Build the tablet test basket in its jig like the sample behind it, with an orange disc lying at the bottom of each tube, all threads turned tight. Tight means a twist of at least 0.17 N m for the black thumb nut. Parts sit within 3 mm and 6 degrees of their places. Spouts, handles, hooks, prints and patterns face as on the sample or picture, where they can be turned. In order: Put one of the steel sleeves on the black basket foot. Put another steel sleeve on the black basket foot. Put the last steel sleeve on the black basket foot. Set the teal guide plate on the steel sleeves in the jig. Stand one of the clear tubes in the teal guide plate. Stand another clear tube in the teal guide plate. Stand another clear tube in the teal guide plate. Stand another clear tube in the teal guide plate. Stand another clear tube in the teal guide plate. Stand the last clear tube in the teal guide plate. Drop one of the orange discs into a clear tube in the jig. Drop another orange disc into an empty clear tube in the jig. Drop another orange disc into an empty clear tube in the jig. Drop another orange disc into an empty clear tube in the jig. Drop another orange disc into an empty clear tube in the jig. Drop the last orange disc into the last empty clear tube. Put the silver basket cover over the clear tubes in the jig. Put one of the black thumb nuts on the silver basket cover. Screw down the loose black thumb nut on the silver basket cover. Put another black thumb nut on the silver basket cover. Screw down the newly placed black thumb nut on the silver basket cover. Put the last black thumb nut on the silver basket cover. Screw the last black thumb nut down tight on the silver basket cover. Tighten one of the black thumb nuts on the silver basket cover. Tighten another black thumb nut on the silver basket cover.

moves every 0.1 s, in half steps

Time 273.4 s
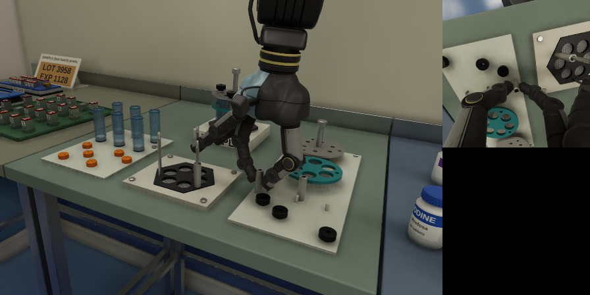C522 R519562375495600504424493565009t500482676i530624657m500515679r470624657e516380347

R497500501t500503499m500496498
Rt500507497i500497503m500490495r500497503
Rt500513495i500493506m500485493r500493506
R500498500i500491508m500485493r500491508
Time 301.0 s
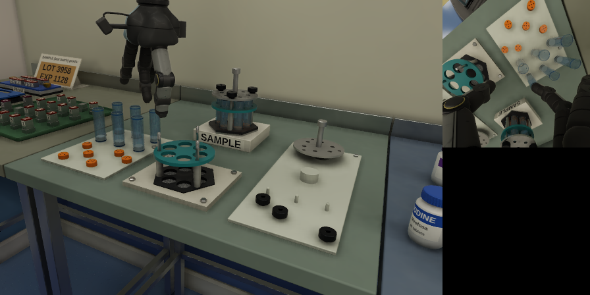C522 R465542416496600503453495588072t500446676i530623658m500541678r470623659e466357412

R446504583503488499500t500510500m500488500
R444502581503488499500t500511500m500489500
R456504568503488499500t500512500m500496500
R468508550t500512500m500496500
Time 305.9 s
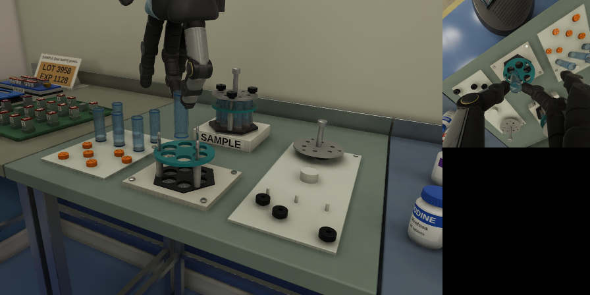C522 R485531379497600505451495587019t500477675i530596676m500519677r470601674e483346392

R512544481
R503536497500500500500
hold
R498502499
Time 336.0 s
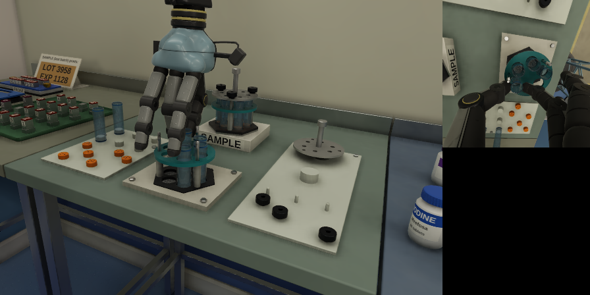C522 R484551394497600494464494407019t500478675i530595676m500521677r470595676e456372422

hold
hold
R500500500
hold
Rt500508497m500487496
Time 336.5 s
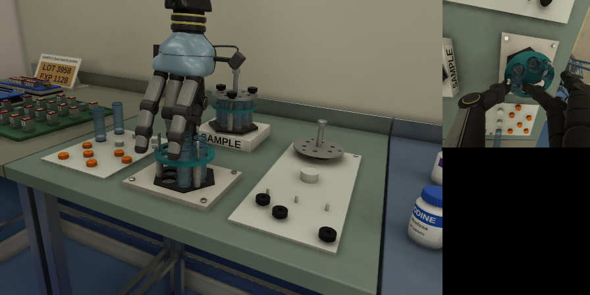C522 R484552394498600495464494407019t500478675i530595676m500521677r470595676e456373422

Rt500503499m500496499
Rt500499500m500501500
hold
Rt500499500
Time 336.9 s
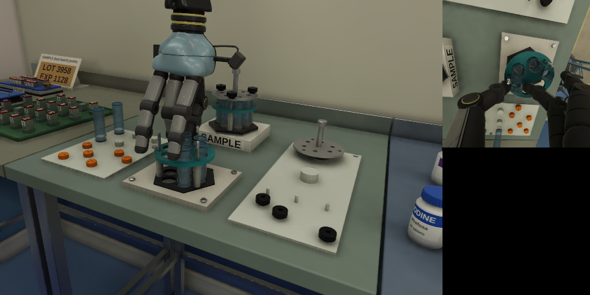C522 R484552394498600495464494407022t500477676i530595676m500523678r470595676e456373422

Rt500499500m500500499
Rt500497500m500502500
Rt500495500m500504500
hold
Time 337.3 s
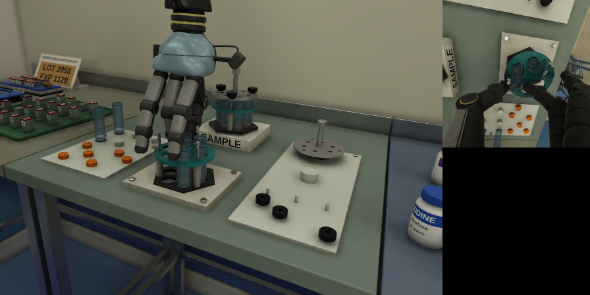C522 R484552394498600495464494407028t500474676i530595676m500525678r470595676e456373422

Ri500514492m500502500r500514492
R500496500t500498500i500517491r500519489
R500480500i500517490r500520488e493484501
R499464502500498500500i500515490r500517488
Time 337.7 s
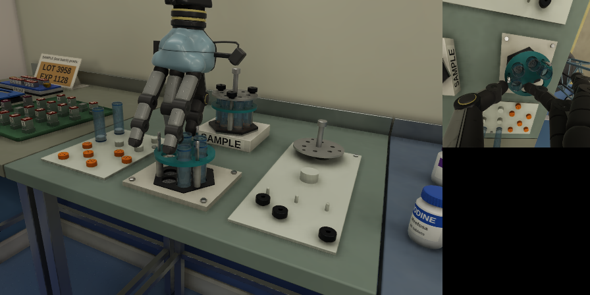C522 R484550394498600495464494407032t500471676i530610668m500526678r470612667e456372422

R485454515500494500500i500513490m500501500r500512491
R470456531500488500500i500510492
R452474553500482500500r500504497
R435492568498476499500
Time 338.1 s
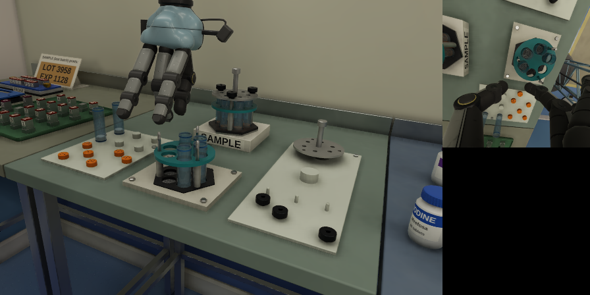C522 R476542403498600495474494403033t500471676i530623658m500527678r470624658e449363424

R427502576500472500500i500502499e424494531
R426502578500470500500
R427502576500472500500r500502498
R427502576500472500500
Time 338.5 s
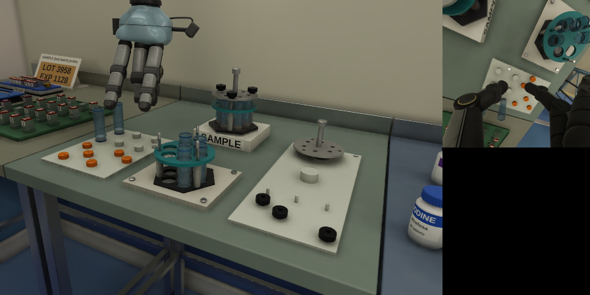C522 R460542419500600494496494400033t500471676i530623658m500527678r470623659e433362430

R429502576502472501500e416502523
R426502578502472501500i500502498e406504523
R426502578500472500500
R433502572500474500500
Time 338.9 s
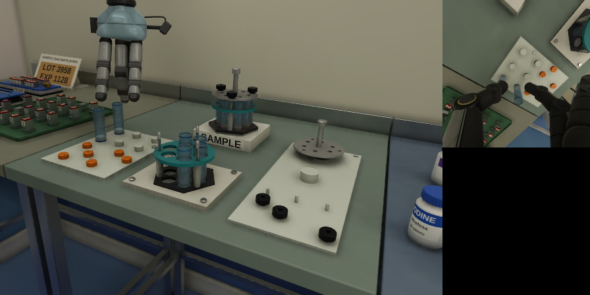C522 R445543436501600494517494402033t500471676i530623659m500527678r470623659e412363435

R449504554502480501500
R467506536502488501500i500503497
R486506518
R496502505500498500500
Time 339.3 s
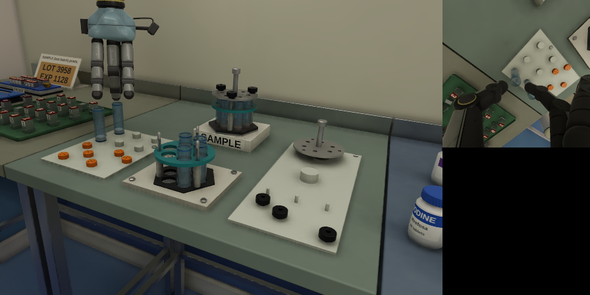C522 R438544442501600495524495403033t500471676i530622659m500527678r470623659e401365437

hold
hold
R499514497
R497528497
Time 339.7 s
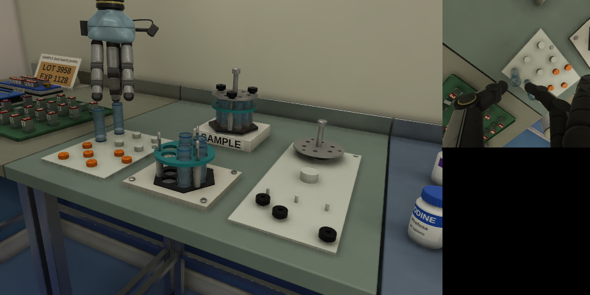C522 R438546442501600495525495403033t500471676i530622659m500527678r470623659e402366437

R499536497
R501534498
R499520497
R498506499
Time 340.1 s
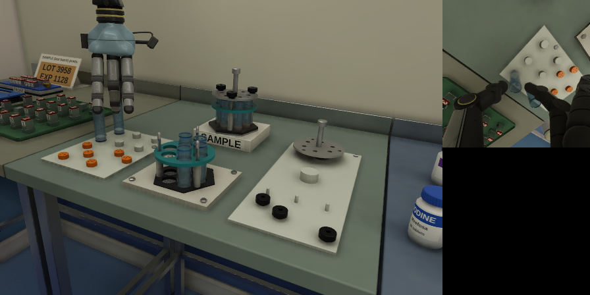C522 R438551441501600494525494403033t500471676i530622659m500527678r470623659e404372437

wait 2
Rt500502500i500502498m500499500r500502498
Rt500505500m500496500
hold
Rt500505500i500503497m500496500
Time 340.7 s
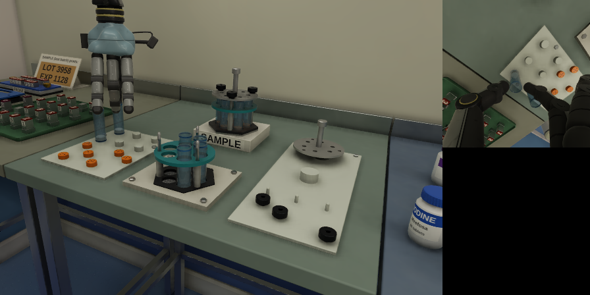C522 R438551442501600495525495403027t500474676i530621660m500524678r470622660e404371437

Rt500505500m500496500
Rt500505500m500496500
Rt500500501m500500501
Rt500503499i500503498m500494498r500502498
Rt500507497i500499501m500487495r500498502
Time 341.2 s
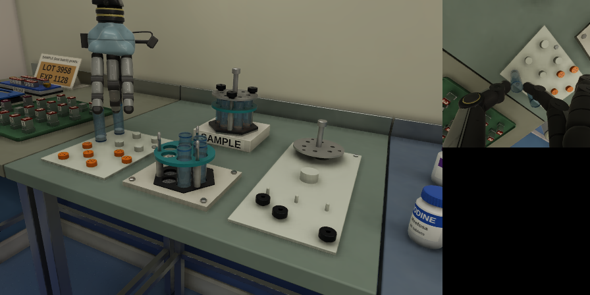C522 R438551442501600495525495403022t500477676i530621660m500523678r470622660e404371437

Rt500511495i500494505m500482493r500494505
Ri500492506m500484494r500492506
Rt500511496i500491507m500483494r500492506
Ri500493505r500494504
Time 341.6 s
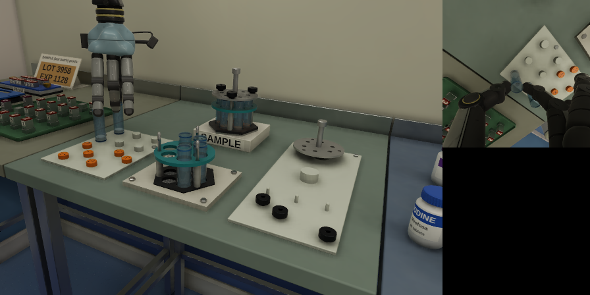C522 R438551442501600495525495403019t500479675i530614666m500521677r470611668e404371437

Ri500492505r500498501
Ri500494504
R500496500i500494504r500502498
R501480498i500494503
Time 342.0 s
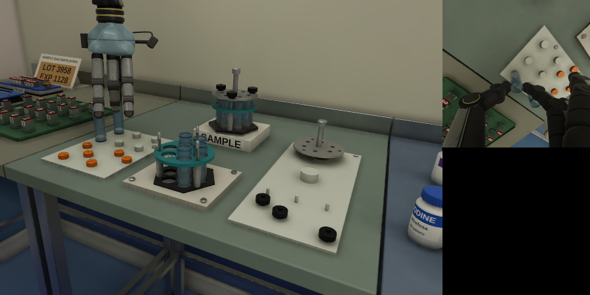C522 R438551442501600495525495403019t500479675i530607671m500521677r470604673e404371437

R504462495500498500500i500496502
R516454478500490500500e522454490
R530456460500484500500i500496502e555448484
R535470452500482500500e573458481
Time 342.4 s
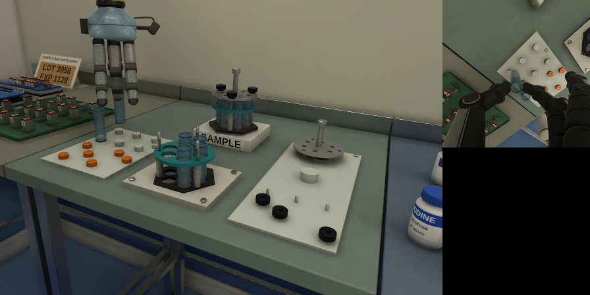C522 R441542437502600495531495405019t500479675i530602673m500521677r470602674e410362435

R535484454500480500500
R531490457498480499500e566482482
R531492457497482501500i500498501e547490487
R531492452499482502500e510498498
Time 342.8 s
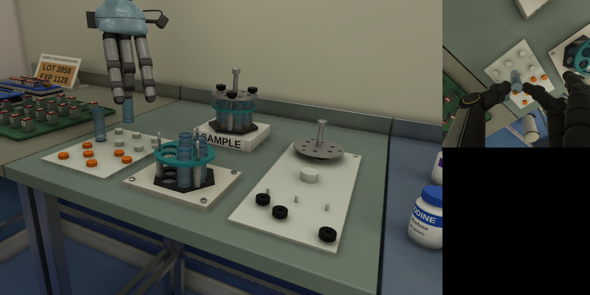C522 R448540428503600495544494410019t500479675i530598675m500521677r470602674e425357431

R535490447500480500500e473506508
R538490446500476500500
R544488441498472499500
R556486424499468497500
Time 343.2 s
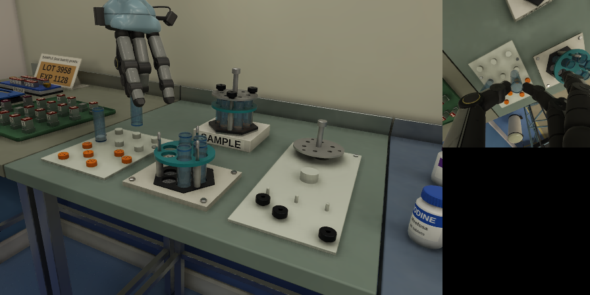C522 R457537416503600495559494420019t500479675i530597676m500521677r470602674e420359433

R564484414499464497500
R564482414498462499500
R562482415498464499500e508532506
R561484417501466498500e516536504
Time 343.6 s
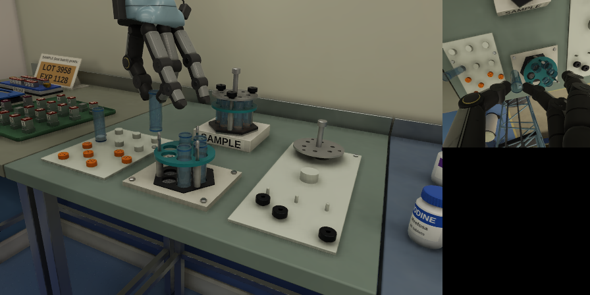C522 R470534398505600496578493438019t500479675i530597676m500521677r470602674e418366435

R546500437501474498500
R523522466498486499500
R506528490
hold
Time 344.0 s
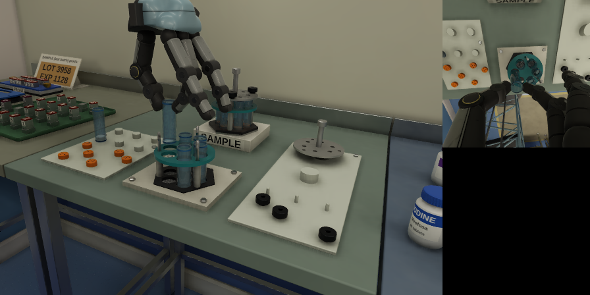C522 R477536389506600496586493449019t500479675i530597676m500521677r470602674e420374436

R500502500
hold
hold
hold
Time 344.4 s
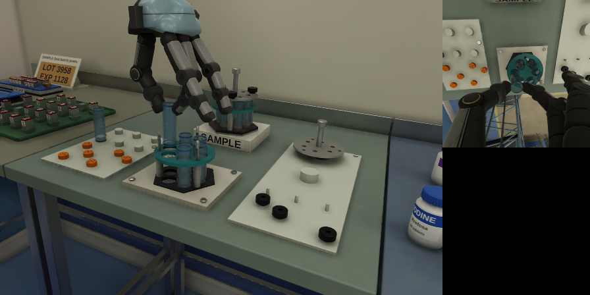C522 R477537389506600496585493449019t500479675i530597676m500521677r470602674e420374436

R501504498
R501508498
R501512498
R500514500
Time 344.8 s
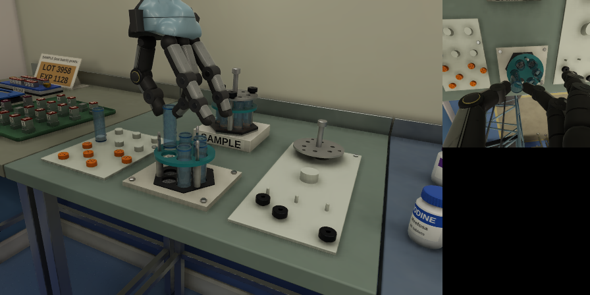C522 R477538389506600496585493449019t500479675i530597676m500521677r470602674e420376436

R500510500
hold
hold
R500518500
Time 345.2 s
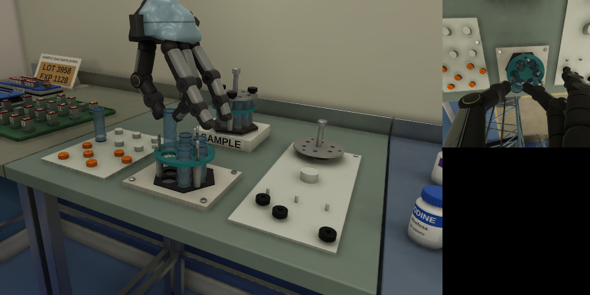C522 R477539389506600496585493448019t500479675i530597676m500521677r470602674e421377436

R500536500
R500548500500498500500
R500548500
R500538500
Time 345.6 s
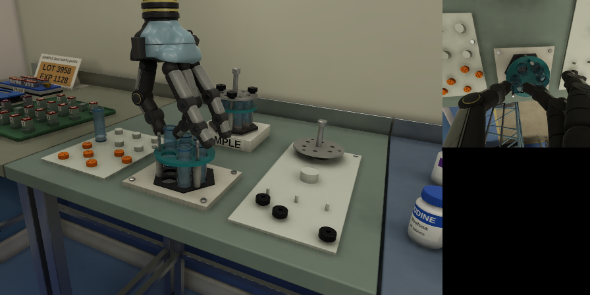C522 R477549389506600496586493449019t500479675i530597676m500521677r470602674e421386436

R500524500
R500510500
hold
hold
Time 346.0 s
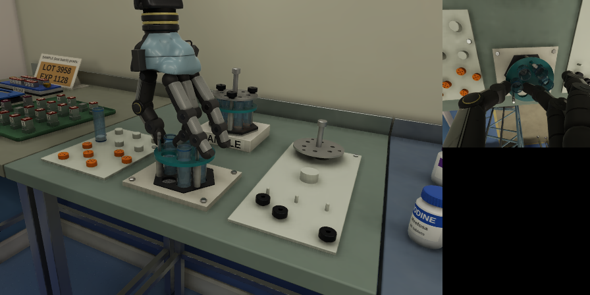C522 R477552389506600496586493449019t500479675i530597676m500521677r470602674e421389436

Rt500508498i500499500m500487496r500505497
R500500500t500503499m500495499r500502499
Rt500499500i500501500m500501500r500501500
Ri500501500
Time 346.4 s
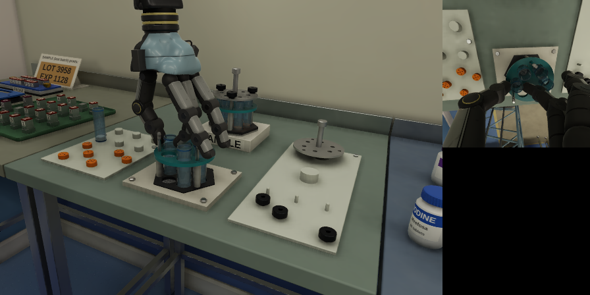C522 R477552389506600496586493449022t500478676i530597676m500523678r470603674e421389436

Rt500499500
Rm500500499r500498501
Rt500496500i500505497m500503500r500503499
Rt500494500m500505500
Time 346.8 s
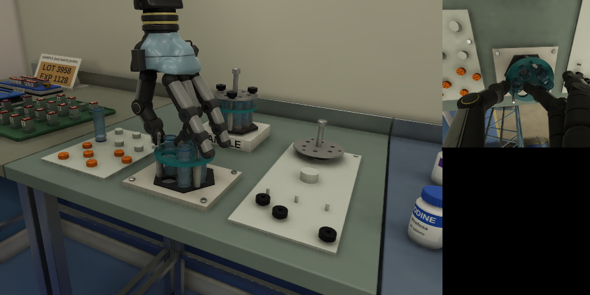C522 R477552389506600496586493449026t500475676i530599675m500524678r470604673e421389436

Ri500506497m500504500r500505497
Ri500513492m500501500r500509494
R500496500i500516490r500510493
R500478500i500514490r500515489
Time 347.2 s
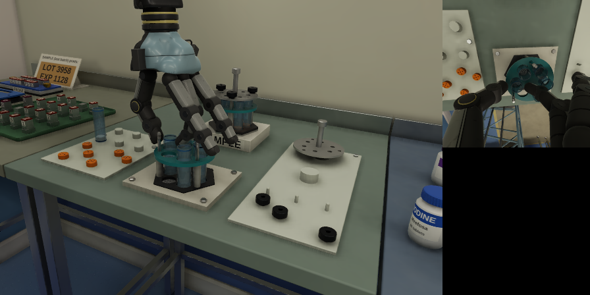C522 R477551389506600496586493449032t500471676i530614666m500527678r470612667e421389436

R497460503i500512491r500510492
R480454517502498501500i500508493m500501500r500509493
R459460535502494501500r500505496
R436478554500488500500r500505496
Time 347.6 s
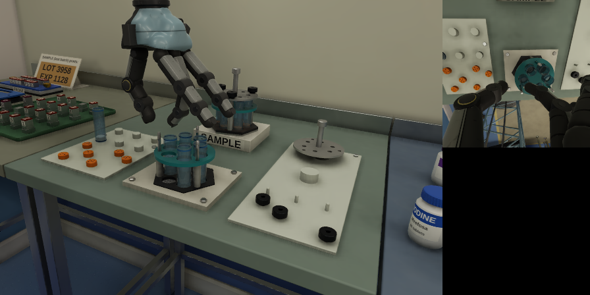C522 R471542394506600497587493452033t500471676i530623658m500527678r470622660e416380437

R422494567499486502500r500503497
R414500575499486502500i500501499
R414502575499486502500r500502498
R414502575500486500500
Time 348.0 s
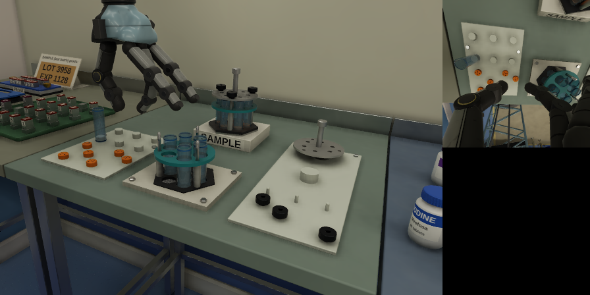C522 R453542410506600498592494461033t500471676i530624657m500527678r470624657e401373438

R415502573502486501500
R415502573501486503500
R421502569499486502500
R440506555499490502500
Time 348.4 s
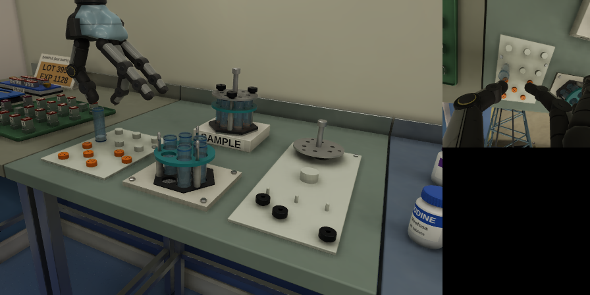C522 R435543425506600498596494471033t500471676i530625657m500527678r470625657e389367437

R459508537502494501500
R479506519502496501500
hold
hold
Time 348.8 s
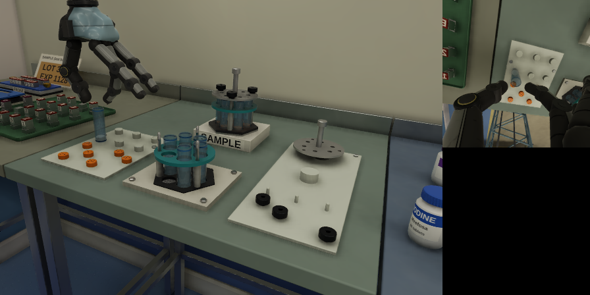C522 R431544429505600499596494473033t500471676i530625657m500527678r470625657e387367437

hold
hold
R500514496
R500528494
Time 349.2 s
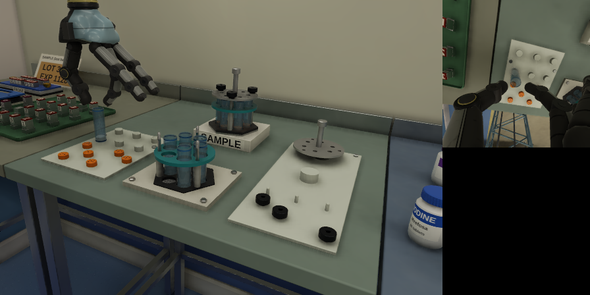C522 R431546428505600499596495473033t500471676i530625657m500527678r470625657e387368437

R502536496
R503534499
R501520498
hold
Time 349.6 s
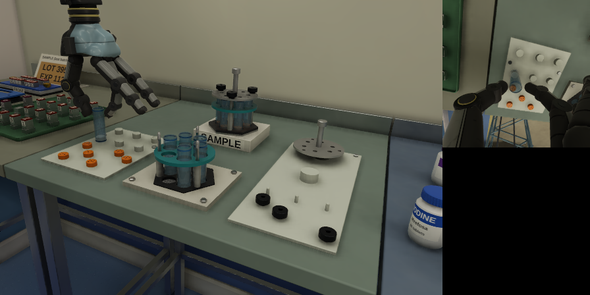C522 R431552428505600499596495473033t500471676i530625657m500527678r470625657e386375438

hold
hold
Rt500502500m500499500
Rt500505500m500496500
hold
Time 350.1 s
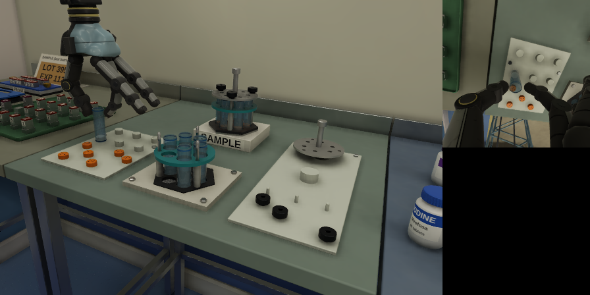C522 R431551428505600499596495473028t500474676i530625657m500525678r470625657e385375438

Rt500505500m500496500
Rt500505500m500496500
Rt500505500m500496500
Rt500500501m500501500
